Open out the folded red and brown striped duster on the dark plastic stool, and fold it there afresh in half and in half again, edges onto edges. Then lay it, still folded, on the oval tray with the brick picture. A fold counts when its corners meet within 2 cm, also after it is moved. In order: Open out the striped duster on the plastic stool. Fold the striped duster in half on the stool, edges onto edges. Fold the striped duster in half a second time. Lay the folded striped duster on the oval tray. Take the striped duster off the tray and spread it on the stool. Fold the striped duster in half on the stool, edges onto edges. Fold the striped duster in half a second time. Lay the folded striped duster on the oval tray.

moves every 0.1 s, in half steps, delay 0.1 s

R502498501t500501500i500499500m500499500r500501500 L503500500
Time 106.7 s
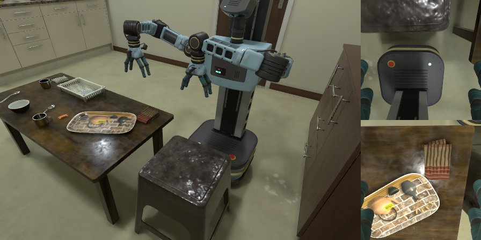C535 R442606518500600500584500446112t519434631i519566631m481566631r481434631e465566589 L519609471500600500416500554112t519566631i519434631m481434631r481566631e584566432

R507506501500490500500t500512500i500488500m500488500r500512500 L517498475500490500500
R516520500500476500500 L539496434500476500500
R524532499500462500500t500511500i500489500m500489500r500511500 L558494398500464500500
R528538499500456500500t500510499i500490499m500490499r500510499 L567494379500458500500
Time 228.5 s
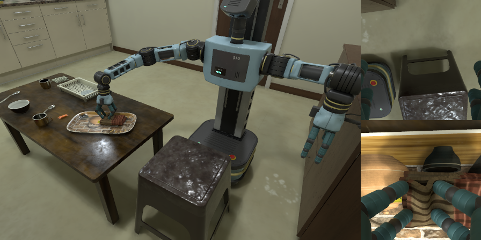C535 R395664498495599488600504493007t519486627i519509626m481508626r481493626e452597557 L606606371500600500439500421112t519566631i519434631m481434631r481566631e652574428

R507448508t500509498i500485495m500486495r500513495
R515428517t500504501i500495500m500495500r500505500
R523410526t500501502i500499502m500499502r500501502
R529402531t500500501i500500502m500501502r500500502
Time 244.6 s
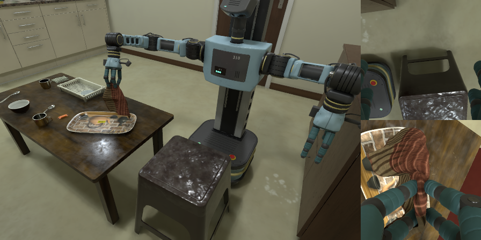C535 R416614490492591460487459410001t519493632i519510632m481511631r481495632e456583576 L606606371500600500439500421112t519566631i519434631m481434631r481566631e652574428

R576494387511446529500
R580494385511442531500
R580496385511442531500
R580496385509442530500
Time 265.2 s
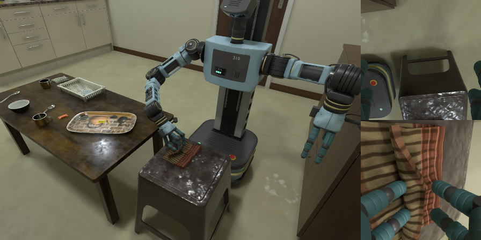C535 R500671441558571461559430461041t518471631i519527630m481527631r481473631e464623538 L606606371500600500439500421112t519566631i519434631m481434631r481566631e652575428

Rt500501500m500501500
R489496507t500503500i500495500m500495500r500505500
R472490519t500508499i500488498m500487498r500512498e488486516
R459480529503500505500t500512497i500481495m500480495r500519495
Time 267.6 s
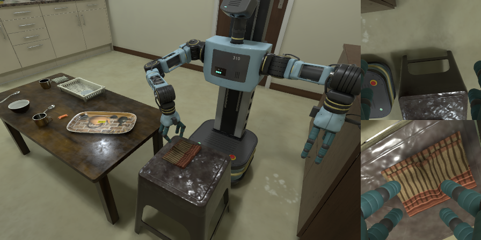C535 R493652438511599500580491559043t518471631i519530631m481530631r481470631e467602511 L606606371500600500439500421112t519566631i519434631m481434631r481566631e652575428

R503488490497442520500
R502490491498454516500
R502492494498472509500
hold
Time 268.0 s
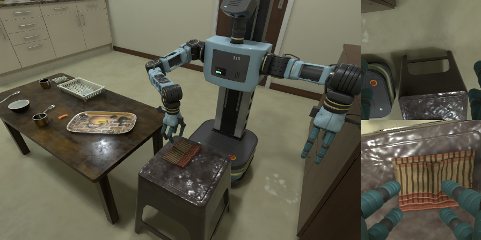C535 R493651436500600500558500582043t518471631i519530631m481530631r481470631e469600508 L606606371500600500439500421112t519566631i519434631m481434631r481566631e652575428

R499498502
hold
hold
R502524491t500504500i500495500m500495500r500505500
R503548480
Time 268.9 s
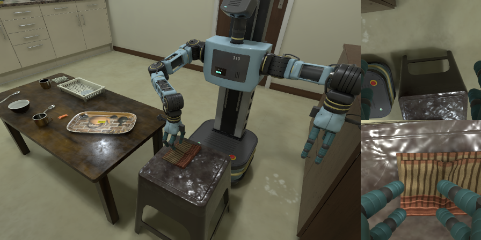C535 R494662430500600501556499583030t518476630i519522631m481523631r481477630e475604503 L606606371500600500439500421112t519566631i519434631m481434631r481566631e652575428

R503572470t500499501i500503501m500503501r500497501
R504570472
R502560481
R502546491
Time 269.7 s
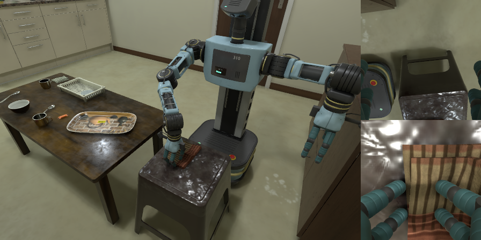C535 R494677424500600500555500583032t518476631i519524631m481524631r481476631e484609498 L607606372500600500439500421112t519566631i519434631m481434631r481566631e652575428

hold
Rt500505500i500497501m500496501r500505500
Ri500496501
Rt500505500r500505500
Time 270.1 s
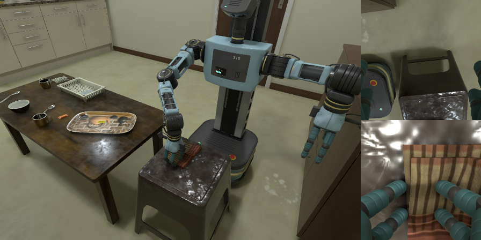C535 R494677424500600501555499583028t518479631i519523631m481524631r481478631e484609498 L607606371500600500439500421112t519566631i519434631m481434631r481566631e652575428

Rt500505500i500495500m500495500r500505500
Rt500505500i500495500m500495500r500505500
Rt500506500i500495500m500495500r500505500
R499512502t500506500i500495500m500495500r500505500
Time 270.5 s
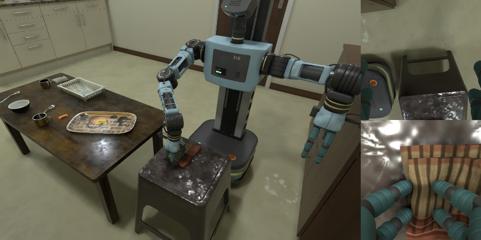C535 R495677424500600501555499583019t518485631i519520631m481521631r481484631e484609498 L607606371500600500439500421112t519566631i519434631m481434631r481566631e652575428

Rt500506500i500495500r500505500
Rt500506500m500496500r500505500
Rt500506500i500496501m500501501r500506500
Rt500506500i500501501r500506500
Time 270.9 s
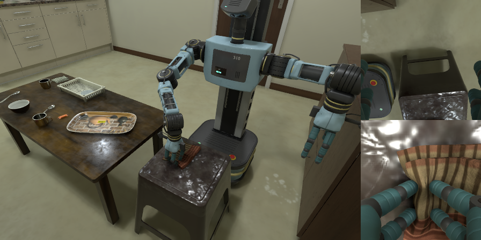C535 R495677424500600501555500583009t518491632i519517631m481519631r481489631e484609498 L607606371500600500439500421112t519566631i519434631m481434631r481566631e652575428

Rt500506499i500502500r500506499
Rt500507499m500501500r500506499
R499512502r500506499
Rr500505500
Rt500502499i500501501m500502501r500505500
Rt500503498m500500501r500502499
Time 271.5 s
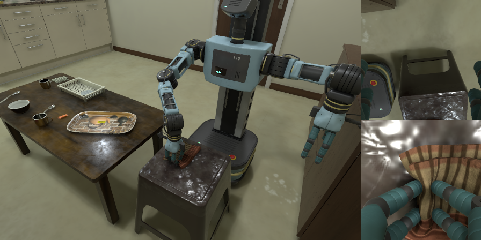C535 R494678424500600500555500583006t518497632i519519630m481520630r481496632e484609498 L606606371500600500439500421112t519566631i519434631m481434631r481566631e652575428

Rt500512493i500485495m500485495r500516491
Rt500521487i500471486m500471487r500528480
Rt500527482i500462478m500462479r500535471
Ri500463478m500463479r500532473
hold
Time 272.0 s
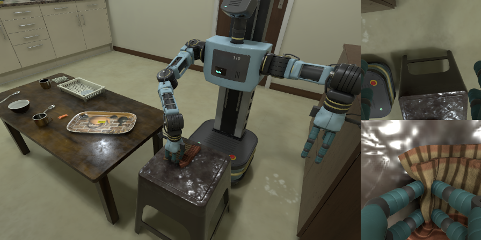C535 R495678424500600500555500583002t519499630i519517630m481518630r481499629e484609498 L606606371500600500439500421112t519566631i519434631m481434631r481566631e652575428

Rt500525483
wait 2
R504492511491500505500e474494517
R511472519483500512500
R515456527475500516500
R516446528475500516500
R511460521
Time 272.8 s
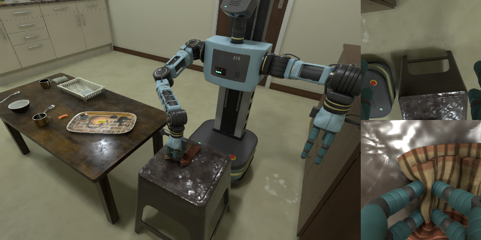C535 R496673426493599491555512583002t519499631i519517630m481518630r481499629e475607505 L606606371500600500439500421112t519566631i519434631m481434631r481566631e652575428

hold
R502494504499500502500
hold
hold
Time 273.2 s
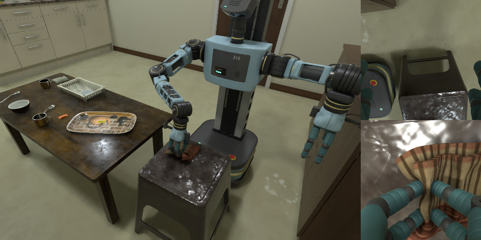C535 R497669428490598486554517582002t519499631i519517630m481518630r481499629e473606506 L606606371500600500439500421112t519566631i519434631m481434631r481566631e652575428

R507494513488500509500
R514488524476500514500
R522484533468500521500
R524484537466500521500
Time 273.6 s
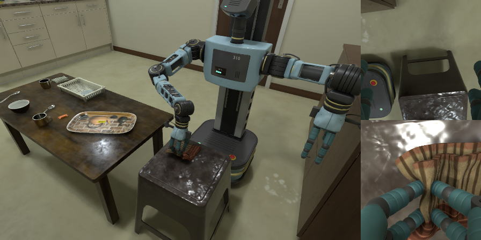C535 R498668430484596478553527580002t519498631i519517630m481518630r481499629e470606510 L606606371500600500439500421112t519566631i519434631m481434631r481566631e652575428

R527490537467500522500
R526498538467500522500i500465479
R529510541468500521500
R531520545470500519500t500526482
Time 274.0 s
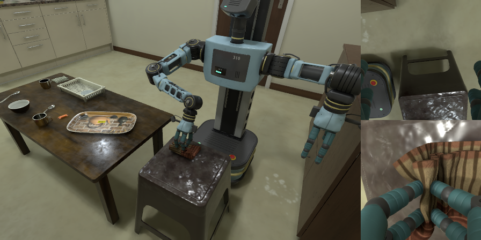C535 R503666436472587460548549573002t518498631i519516629m481517629r481499630e467608515 L606606371500600500439500421112t519566631i519434631m481434631r481566631e652575428

R534528547471500518500
R533530546475500516500
R522522533483500512500
hold
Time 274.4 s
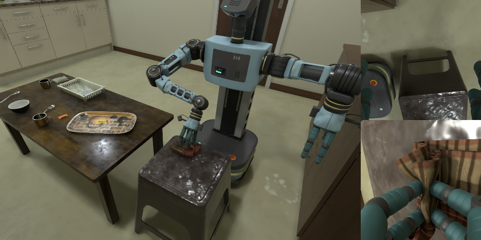C535 R508671443463576446542565563002t518498631i519516629m481517629r481499630e468613517 L606606371500600500439500421112t519566631i519434631m481434631r481566631e652575428

hold
hold
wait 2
R503500505
R505502509
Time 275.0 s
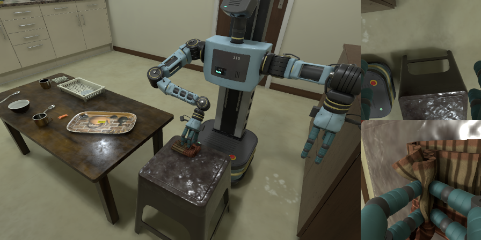C535 R509672444462574445541567562002t518498631i519516629m481517629r481499630e468614517 L606606371500600500439500421112t519566631i519434631m481434631r481566631e652575428

hold
hold
hold
hold
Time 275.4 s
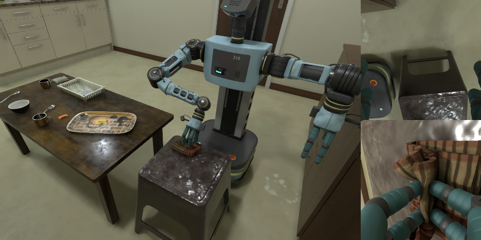C535 R510672445462574445541567562002t518498631i519516629m481517629r481499630e468614517 L606606371500600500439500421112t519566631i519434631m481434631r481566631e652575428

hold
Rt500522485i500469483m500468483r500528478
Rt500506493i500482493m500481492r500511491
Rt500487499i500500501m500499500r500487500
Rt500480500i500508502m500506501r500479501
Rt500480501i500511503m500508502r500478502
Ri500510502r500482501
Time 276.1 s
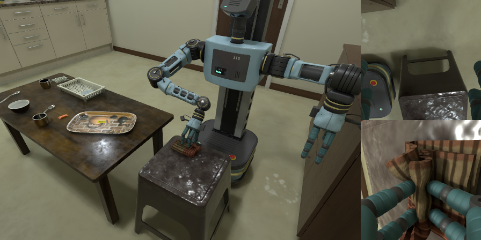C535 R509672445462574445541567562023t518480631i519519630m481520630r481483630e468614517 L606606371500600500439500421112t519566631i519434631m481434631r481566631e652575428

Rt500496500i500504501m500503501r500493501
Rt500501500r500499500
Ri500497500m500498500
Rt500506498i500489497m500490497r500510497
Rt500511497i500482494m500482494r500517495
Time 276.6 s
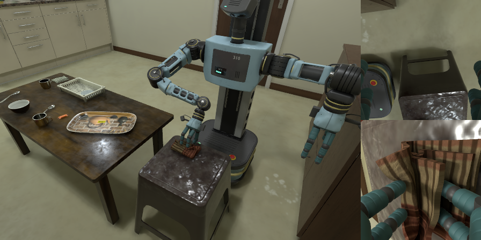C535 R509672445462574445541567562028t518477631i519521631m481521631r481477631e468614517 L606606371500600500439500421112t519566631i519434631m481434631r481566631e652575428

Rt500509498i500486496m500486496r500514497
Rt500504500i500494499m500494499r500506499
Ri500500501r500500501
Ri500503502m500503502r500497502
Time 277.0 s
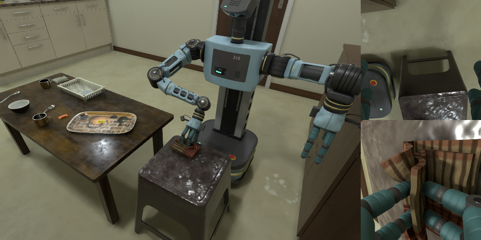C535 R509672445462574445541567562008t518485629i519509628m481510628r481489628e468614517 L606606371500600500439500421112t519566631i519434631m481434631r481566631e652575428

Ri500503502m500503502r500497502
Rt500500501
Ri500502501r500498501
Rt500499501
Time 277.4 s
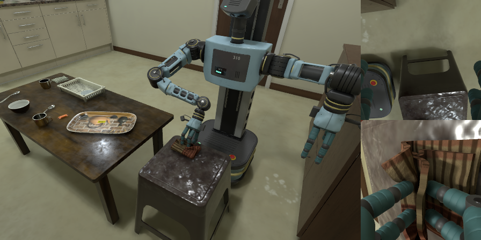C535 R509672445462574445541567562012t518484631i519512630m481512630r481486630e468614517 L606606371500600500439500421112t519566631i519434631m481434631r481566631e652575428

Rm500501501
R500496503501500498500t500495500i500506501m500506501r500494501
R503494505504500495500t500487501i500516502m500516502r500485502
R504492508507500495500t500481500i500523501m500523501r500479501
R504492508507500495500t500483500i500520500m500520500r500482500
R504494508507500495500
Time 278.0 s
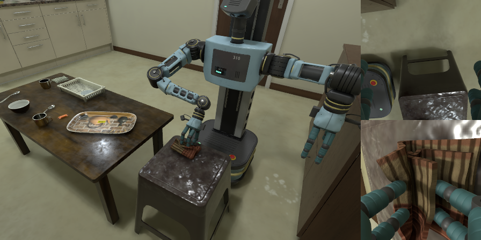C535 R510671446464576447542565563042t518470631i519527631m481528632r481472632e468614517 L606606371500600500439500421112t519566631i519434631m481434631r481566631e652575428

R504494508507500495500
R504492508507500495500i500503500
R504492508507500495500
R502492507507500495500r500499500
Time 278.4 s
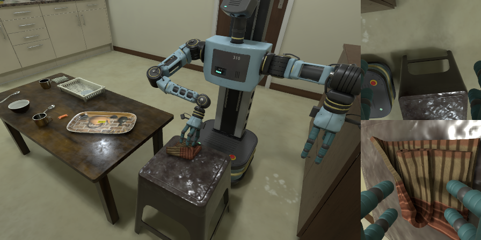C535 R511670447466579450544561566057t518463631i519536631m481537631r481464631e467613517 L606606371500600500439500421112t519566631i519434631m481434631r481566631e652575428

R502494507507500495500
R502492507505500497500
R505492507507500498500
R505492507508500496500
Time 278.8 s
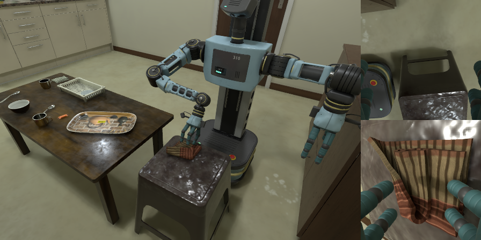C535 R511669448468582452546557568058t518463631i519537631m481537631r481463631e467612518 L606606371500600500439500421112t519566631i519434631m481434631r481566631e652575428

R505494507507500495500
R501494506
R499496504501500498500
hold
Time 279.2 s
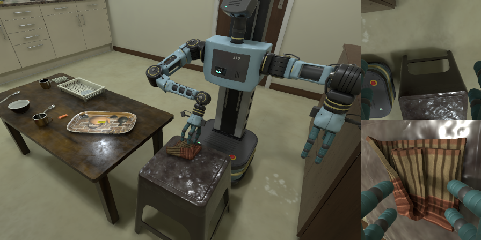C535 R512668449470584455547554570058t518463631i519537631m481537631r481463631e467612518 L606606371500600500439500421112t519566631i519434631m481434631r481566631e652575428

hold
hold
R489506494
R478514486
R470518479
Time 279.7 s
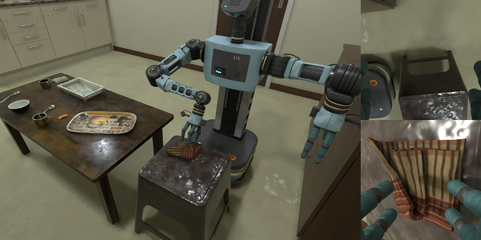C535 R511669449470584456547554570058t518463631i519537631m481537631r481463631e466612518 L606606371500600500439500421112t519566631i519434631m481434631r481566631e652575428

R470518479
R476512481
R482506484
R486500482
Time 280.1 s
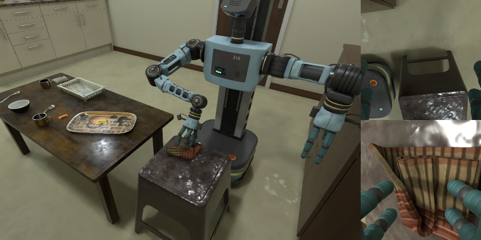C535 R507672445470585456547553570058t518463631i519537631m481537631r481463631e466612518 L606606371500600500439500421112t519566631i519434631m481434631r481566631e652575428

R488496483
R488492486
R491486488
R491482488
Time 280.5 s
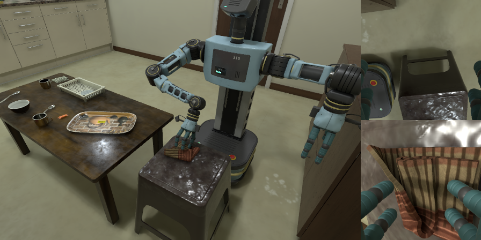C535 R505671442470585456547553570058t518463631i519537631m481537631r481463631e466611518 L606606371500600500439500421112t519566631i519434631m481434631r481566631e652575428

R493480489
R495484493
R497490498
hold
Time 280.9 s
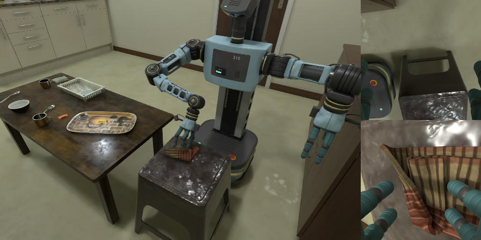C535 R504668440470585456547553570058t518463631i519537631m481537631r481463631e466610517 L606606371500600500439500421112t519566631i519434631m481434631r481566631e652575428

hold
hold
R497500498512500491500t500488500i500512500m500512500r500488500
R495502496522500484500t500487500i500513500m500513500r500487500
R495502493532500479500
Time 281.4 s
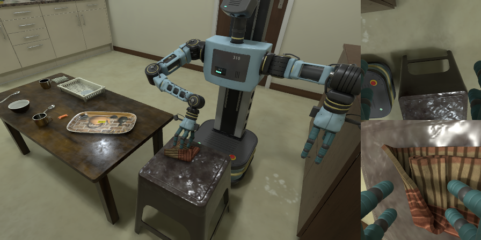C535 R503668440472587459548550572067t518458631i519541631m481541631r481459631e466609517 L606606371500600500439500421112t519566631i519434631m481434631r481566631e652575428

R495504493532500479500m500506500e508488481
R497510495522500484500e507492485
R498514499
R499518502
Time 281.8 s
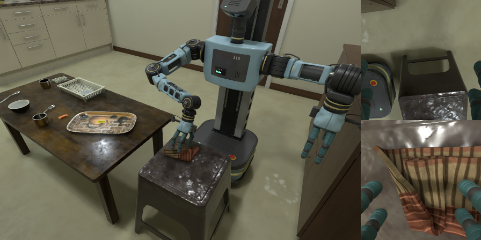C535 R503670439482595474553532579083t518450631i519549631m481549631r481451631e467608514 L606606371500600500439500421112t519566631i519434631m481434631r481566631e652575428

R499520502
R499514502
hold
hold
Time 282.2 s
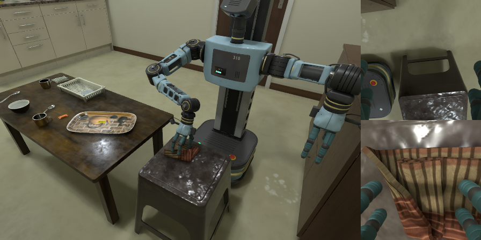C535 R503673439482595474553531579083t518450631i519549631m481550631r481451631e467609514 L606606371500600500439500421112t519566631i519434631m481434631r481566631e652575428

hold
R500500503t500513500i500488500m500488500r500512500
R503502505
R504502508t500512500i500488500m500488500r500512500
R504502508t500512500i500488500m500488500r500512500
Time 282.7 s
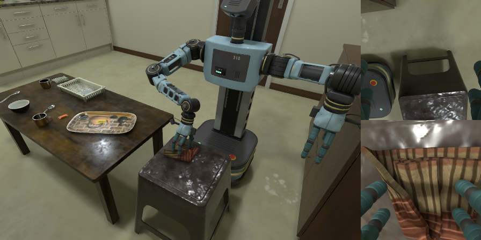C535 R503673439482595474553531579064t518461631i519541631m481541631r481459631e467609514 L606606371500600500439500421112t519566631i519434631m481434631r481566631e652575428

R504502508t500512500i500488500m500488500r500512500
R504502508t500512500i500488500m500488500r500512500
R504502508t500505500i500489500m500488500r500511500
R504502508t500505500i500495500m500495500r500505500
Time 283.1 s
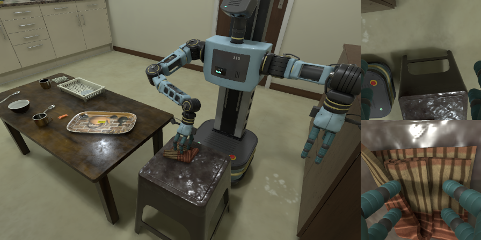C535 R504673441482595474553532579039t518474631i519529631m481529631r481472631e467609515 L606606371500600500439500421112t519566631i519434631m481434631r481566631e652575428

R504502508i500495500m500495500r500505500
R504502508t500511497i500486496m500486496r500515496
R504502508t500501500i500498500m500498500r500502500
R504502508t500509497i500486495m500485495r500514495
